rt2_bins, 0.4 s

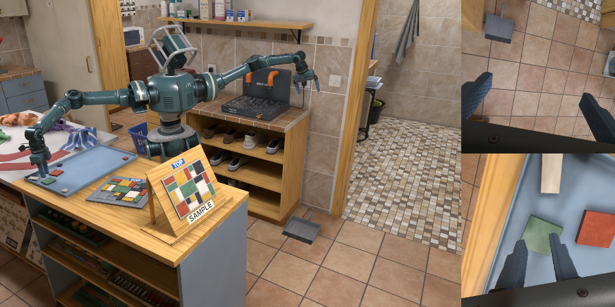R 209 -746 914, 0 1 -100, -92 40 0, 28. L 417 693 1183, 13 34 -93, 85 45 28, 110. Base. Camera 1971 -665 1756, -79 43 -44, 48 88 0

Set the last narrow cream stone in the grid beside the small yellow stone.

0 93 99 123 128 128 85 189 128 128 128 128 128 128 0 128 128 128
